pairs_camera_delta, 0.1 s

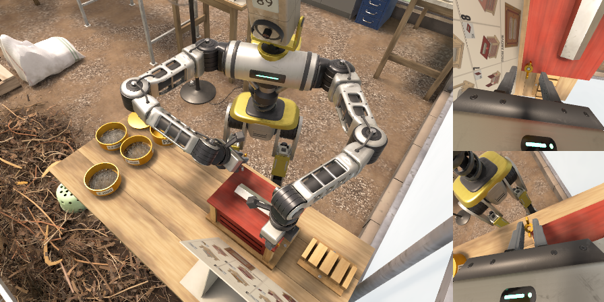R 53 22 1007, 54 9 84, 63 62 -47, 18. L 137 245 837, -1 62 79, 68 -57 46, 47. Base. Camera 1012, 1 -62 -79

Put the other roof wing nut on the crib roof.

R: position x=+3 y=+16 z=-6 rotation rx=+0.0 ry=-1.2 rz=-1.6 grip=-18 | L: position x=+0 y=+0 z=+0 rotation rx=+0.0 ry=+0.0 rz=+0.0 | base forward=+0 left=+0 turn_left=+0.0
